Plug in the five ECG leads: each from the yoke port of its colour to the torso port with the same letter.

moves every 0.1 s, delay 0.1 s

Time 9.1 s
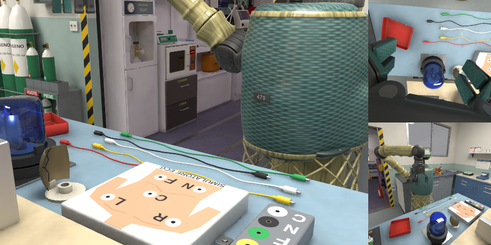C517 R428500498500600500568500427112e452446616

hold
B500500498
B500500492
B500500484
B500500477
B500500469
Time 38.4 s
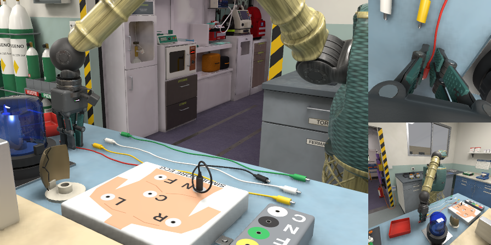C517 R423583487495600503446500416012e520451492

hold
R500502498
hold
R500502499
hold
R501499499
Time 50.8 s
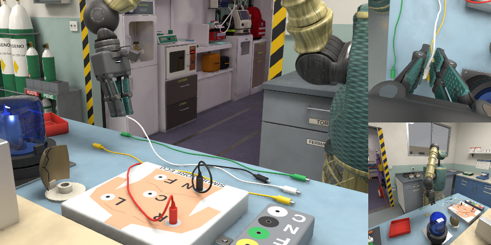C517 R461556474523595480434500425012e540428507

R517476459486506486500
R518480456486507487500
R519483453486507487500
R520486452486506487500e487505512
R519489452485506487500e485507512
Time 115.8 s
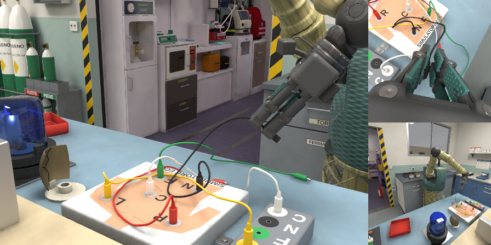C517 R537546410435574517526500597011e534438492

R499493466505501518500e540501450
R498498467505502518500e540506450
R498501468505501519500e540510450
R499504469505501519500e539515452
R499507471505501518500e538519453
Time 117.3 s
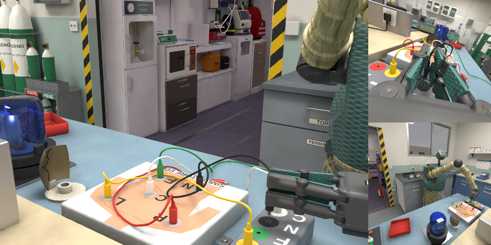C517 R536562377406499533533500594011e579470433

hold
hold
hold
R501504501
R502508503
R501508502
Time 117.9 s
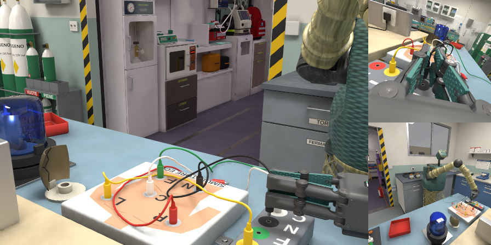C517 R536565378406499533533500594011e579470433

R500506501
R500506501
R500506500
R500507500
R500509500
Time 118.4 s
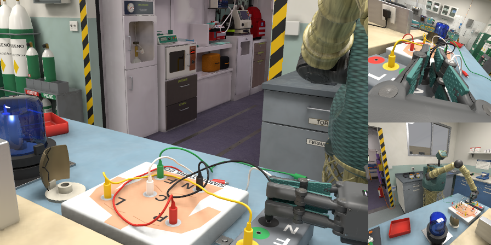C517 R536567378406499533533500594011e579472431

R500510500500500499500e495507497
R500510500
R500509500
hold
hold
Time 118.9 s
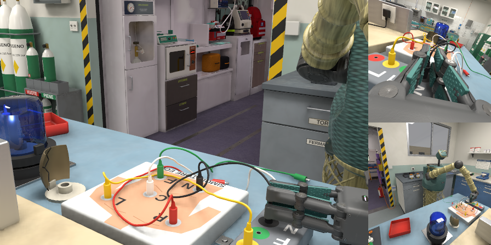C517 R536568378406497534534501594011e579474430

R500503500500500499500
R500498500
R501497500500500500500
hold
hold
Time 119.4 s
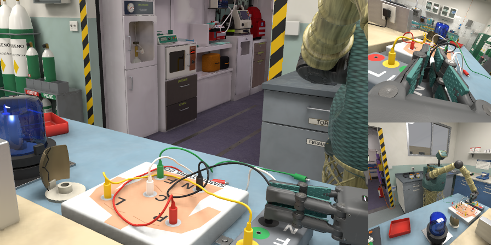C517 R536568378406497533533500594011e579474431

R501497500500500500511
hold
hold
hold
R503496499499500497500
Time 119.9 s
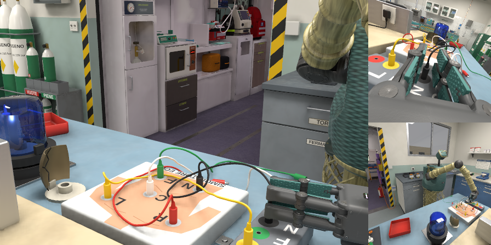C517 R536568378406498533533500594022e579473431

R508485498497500491500e491481513
R513476500495501486500e485471522
R515474503494502483500e483469525
R515476506494503483500e481470527
R515477508493504483500e478472528
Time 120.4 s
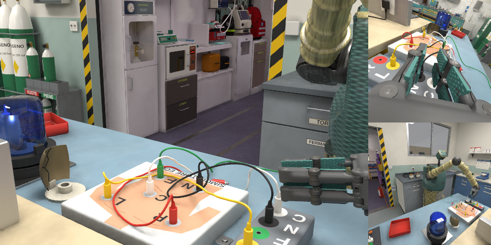C517 R543557378409523535536500593022e572459442

R514478512493505483510e485470530
R513480516493505482500e494467532
R514482519492504483500
R513484522492504483500
R510488526492505483500
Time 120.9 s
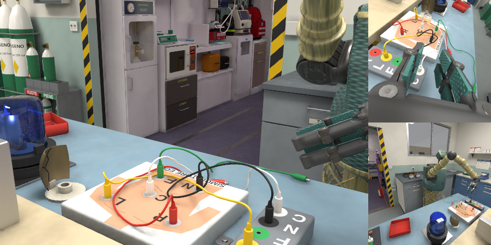C517 R550547387424554535542501591032e564444459

R509490529492505483500
R509492532492505483500e462486543
R509495534491506483500e460489545
R507500537491506484500e460492547
R506502538491505484500e460496549
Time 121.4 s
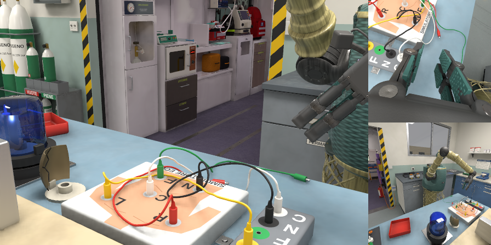C517 R555543404447579530550501586032e546436482

R507506540491505484500e458500551
R505510541491506484500e458504553
R504515541491506484500e458509553
R504520541490506484500e458514553
R503526539489507485500e458519551
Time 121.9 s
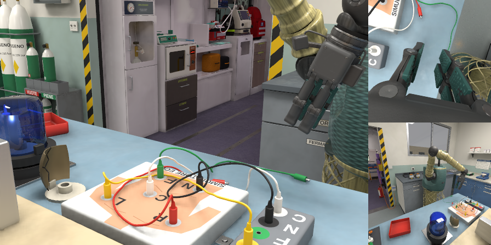C517 R558551428477596516559501580032e524438510

R502533537490507485500e459525548
R501539531490507486500e462529541
R501543523490506488500e465531532
R502540515492505491500e473527518
R502534508496503494500
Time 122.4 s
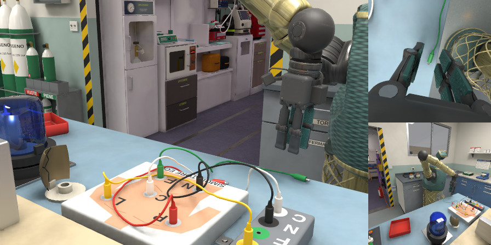C517 R558569440497600502567501574032e505452529

R501522503498501497500
R500509500
R500501500
hold
hold
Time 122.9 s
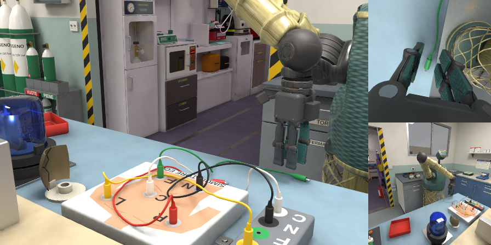C517 R558575441500600500568500573032e503455528

R502508501500500500487
R503515502500499500500
R502517502
R500514501
R500511501e498505493
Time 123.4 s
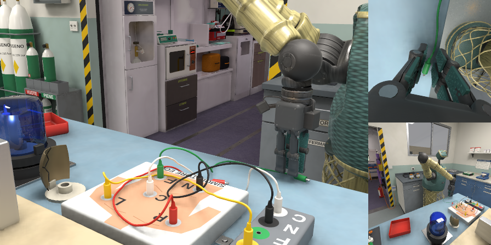C517 R559582442500600500568500574019e503456524

R500508500e498505494
R500504500e499503497
R501502500e500501498
R501502500500500500500e500501499
R500502500500500500490e500502499
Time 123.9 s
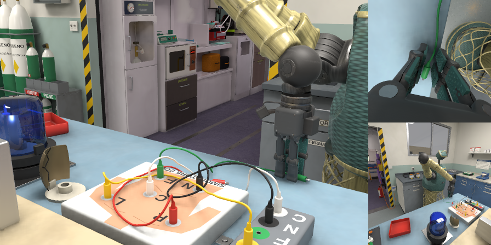C517 R559584442500600500567500574019e503457523

R500502500500500500490
R500502500500500500491
R500502500500500500494
R500502500500500500494
R500502499500500500494
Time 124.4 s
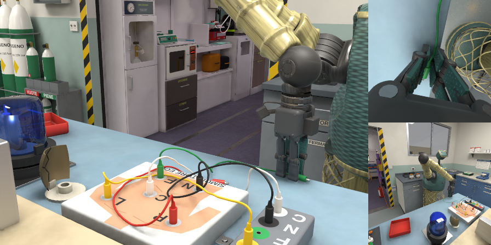C517 R559584442500600500567500574011e502457523

hold
hold
R500486499
R499469497501500501500e506489514
R498454493505499506500e516478506
R496449489509497511500e528469490
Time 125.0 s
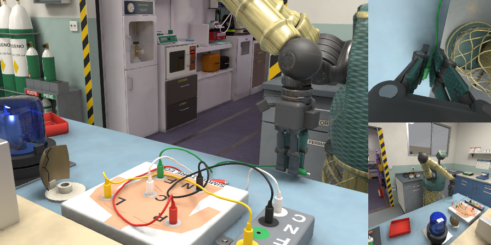C517 R558575441499600501567500574011e505453527

R494448482512495514500e536465477
R493450478513495515500e539467470
R490455474513495515500e540472464
R488460469513495515500e540477460
R486465465512495516500e540481456
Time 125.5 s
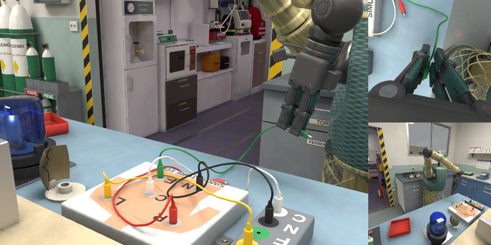C517 R554549431473594521561500579011e525437512

R486470463511495517500e541486454
R485475461511495517500e540491452
R484480459511495517500e540496450
R483485457511495517500e538501449
R483490457510494518500e537506449
